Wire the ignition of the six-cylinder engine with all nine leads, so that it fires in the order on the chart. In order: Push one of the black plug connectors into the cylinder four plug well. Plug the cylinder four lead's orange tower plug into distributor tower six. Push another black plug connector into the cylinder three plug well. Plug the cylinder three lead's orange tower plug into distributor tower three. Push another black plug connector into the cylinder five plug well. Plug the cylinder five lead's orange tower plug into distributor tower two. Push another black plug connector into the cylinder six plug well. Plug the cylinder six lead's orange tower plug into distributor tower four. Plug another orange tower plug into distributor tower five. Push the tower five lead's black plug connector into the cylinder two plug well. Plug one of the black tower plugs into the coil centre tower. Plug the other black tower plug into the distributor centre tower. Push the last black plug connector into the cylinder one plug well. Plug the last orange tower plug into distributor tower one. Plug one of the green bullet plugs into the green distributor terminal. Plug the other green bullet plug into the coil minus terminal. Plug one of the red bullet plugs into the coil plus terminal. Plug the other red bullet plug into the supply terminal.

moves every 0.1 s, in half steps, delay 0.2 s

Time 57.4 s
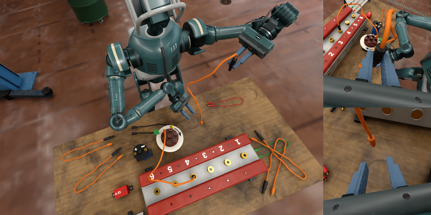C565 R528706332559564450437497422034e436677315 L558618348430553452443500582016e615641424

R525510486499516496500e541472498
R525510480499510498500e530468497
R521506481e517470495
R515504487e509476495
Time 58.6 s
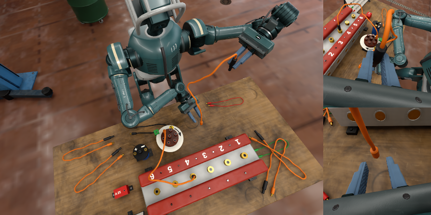C565 R537709327551561439423500436034e450669315 L558618348430553452443500582016e615641424

R516504485e501488498
R512508486502500499500e500500500
R508510491e502502501
R505508494e500502500
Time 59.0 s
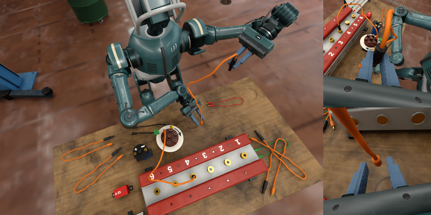C565 R540709324553561441424503435034e450665314 L558618348430553452443500582016e615641424

Re500502500
hold
hold
R500500500500500500465
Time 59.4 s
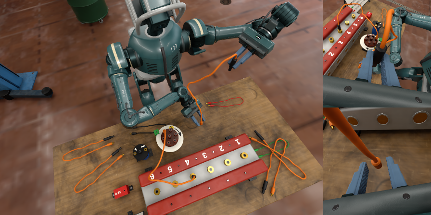C565 R541711323553561441424504435034e450665314 L558618348430553452443500582016e615641424

hold
hold
hold
hold
hold
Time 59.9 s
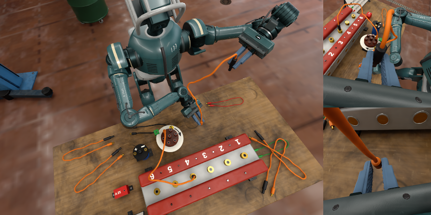C565 R541711323553561441424504435014e450666314 L558618348430553452443500582016e615641424

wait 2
R495492504 L500508494
R485484507500504500500 L498520486
R474476504502510499500 L494540473
R464470498502516501500 L492560459
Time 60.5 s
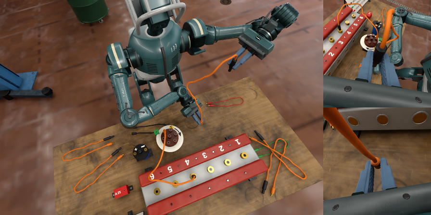C565 R541709323553561441424504435013e450665314 L558620347430553452443500582016e615642424

R454464487505522503500 L490576445
R448464474506530505500e491452490 L490584438500498500500
R446464468506534507500e497426490 L488586439
R447464470506532507500e491432492 L489586443
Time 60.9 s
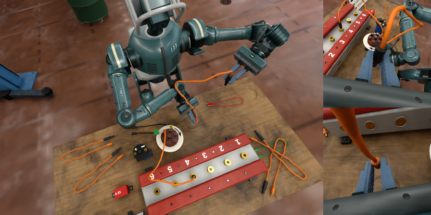C565 R532703322544563436416505446013e448663313 L556633337430553452443500582016e616645422

R447464470507532504500 L488586441
R445464469507534504500e485438498 L490584438
R443462469507534504500e484426501 L489580443
R445462471506534505500e482432503 L491572450
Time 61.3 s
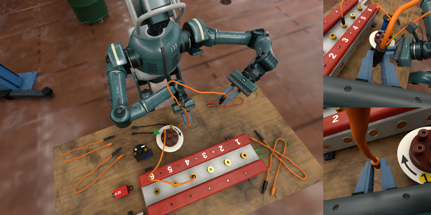C565 R521695315525568431405503469013e446650311 L553652324430553452443500582016e615651417

R450468473506532505500e480446504 L493552464
R458470477506526505500e483448507 L497530478
R470478484505518503500e488458508 L500510492
R481486491502512501500e493472506 L499502498
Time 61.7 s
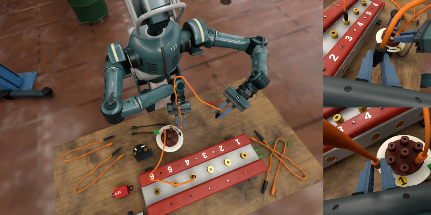C565 R509688309506571430400501492013e442636312 L552665314431553451443500582016e614656410

R490494495e499488504
hold
hold
R502500501500500500500
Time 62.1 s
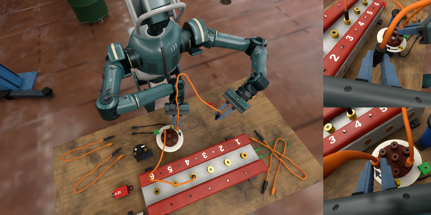C565 R505685307500572431400500500013e439630313 L552666314431553451442500582016e614656409

hold
R500500500
hold
hold
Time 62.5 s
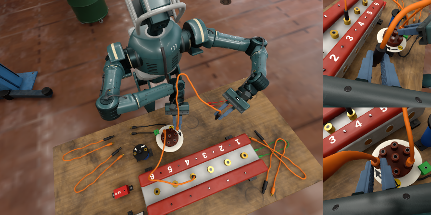C565 R506685307500572431400500500013e440630313 L552666314431553451442500582016e614656409

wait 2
R501500502500502500500e505492503 L496492499500498500500
R501502502500504500500e510488505 L489482497500494500500
R501502504500508500500e514484506 L476468484500488500500
R501504504500512500500e519486507 L467458468500482500500
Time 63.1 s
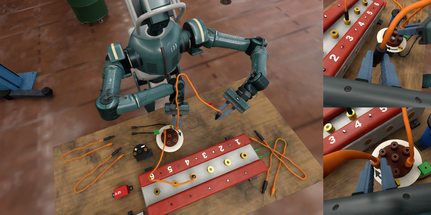C565 R506685307500572431400500501013e440629313 L551665314431553451442500581016e614656409

R504502505500514500500e526484509 L464462442500476500500
R504504507500516500500e528486510 L467472426498474501500
R502504506500514500500e521488508 L479484431498478501500
R501502504500508500500 L490496447500484500500
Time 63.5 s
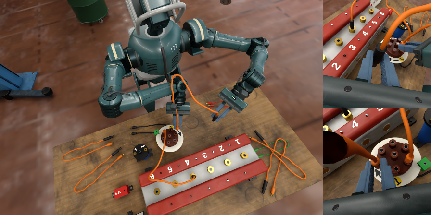C565 R506686308494572431400500508013e444626315 L545658307438553443432500574016e612652402

R501500504500506500500 L492500454500488500500e486462473
R501502504500506500500e512494505 L493502456500488500500e487422485
R501502502500508500500e512490507 L499502454499488498500e481394491
R501502502500510500500e512490507 L504510444499484498500e466388483
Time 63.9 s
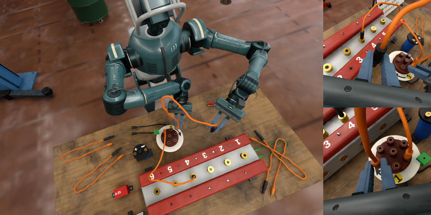C565 R506686309489572432401500516013e448625316 L541656294445553436424499565016e608647392

R500504500500510500500e512494507 L509520434500480500500e451396471
R498504494500508500500e508490506 L510536428500476500500e435408459
R497506484500506500500e501488504 L509554426499474498500e421422446
R495506476500504500500e494492502 L510572430499472498500e412440437
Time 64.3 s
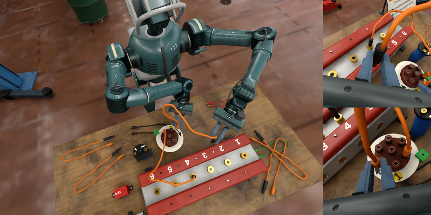C565 R506687309484572432403500523013e450623317 L541658282452553430417499556016e601624388

R494506473 L513582433500472500500
R492506475 L512576448500476500500
R494504479 L507560467499482498500
R495502483 L504548478500488500500
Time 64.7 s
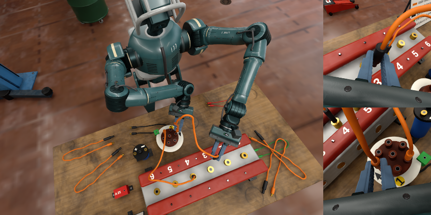C565 R505688305482572433403500526013e450621318 L543672267467553422408500539016e584612375

R495502485 L501542483500490500500
R497506482 L502544487500492500500
R496506478 L501542489500494500500
R494504481e491502497 L501534496e500526487
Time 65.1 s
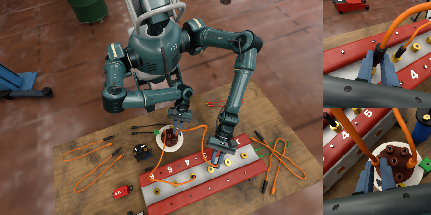C565 R504689301482572433403500526013e447622317 L545682261475552419404500529016e574613367

R496500487 L498522501e505512490
R498498494 L500508500e505504494
Le501508498
hold
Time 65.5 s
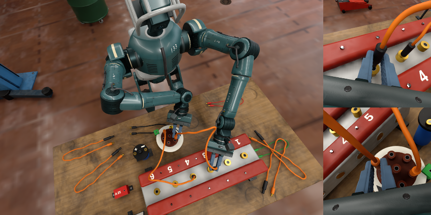C565 R503689297482572433403500526013e445622316 L545689259477552418404500527016e573618365

hold
hold
hold
hold
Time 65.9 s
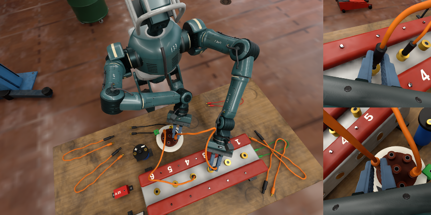C565 R503690297482572433403500526013e445622316 L545690260477552418404500527016e574619364

R496508495 L498510501502498501500
R493516492502500499500 L498520501
R494518493 L498520501
R497514497 L500514500e512516498
R500514500 L500512500e512518498
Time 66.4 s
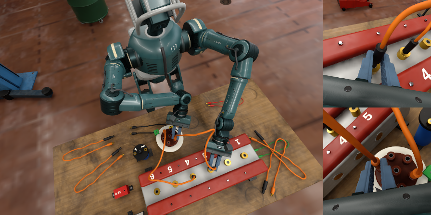C565 R502692295482573434403500526013e445623316 L544693260478553418403499526016e573619364

R500514500 L500514500e508516498
R500512500 Le504508499
L499512502502502501500
L499506502
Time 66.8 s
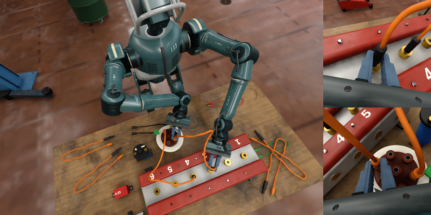C565 R502694296482572433403500526013e445625315 L545694259478552418403500525016e575623363

hold
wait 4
L499516502
L499530502
L499540502
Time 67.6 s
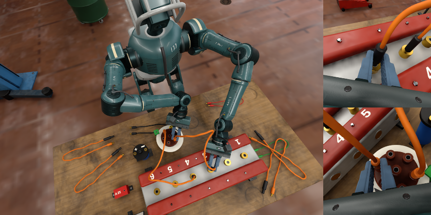C565 R502694296482572433403500526013e445625315 L545695259477552418403499526016e576624363

L499542502
L499548502
L499550502
L499548502
